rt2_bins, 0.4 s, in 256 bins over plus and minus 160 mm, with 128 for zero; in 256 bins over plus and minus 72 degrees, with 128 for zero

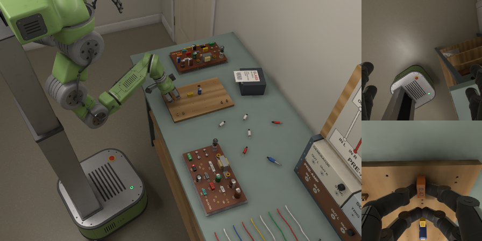R 440 -176 40, 38 -10 -92, 26 97 0, 6, tips 18 -11 147, 18 11 147, -18 6 145, -18 -6 146. L 441 448 190, 0 0 -100, 80 -60 0, 126, tips 18 74 147, 18 -74 147, -18 -74 147, -18 74 147. Base. Camera -131 -1034 1124, 37 52 -77, 81 -58 -1

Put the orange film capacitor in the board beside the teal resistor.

0 140 126 191 128 128 127 255 128 128 128 128 128 128 128 128 128 128 128 128 128 128 128 128 128 128 0 128 128 128 128 128 128 128 128 128 128 128 128 128 128 128
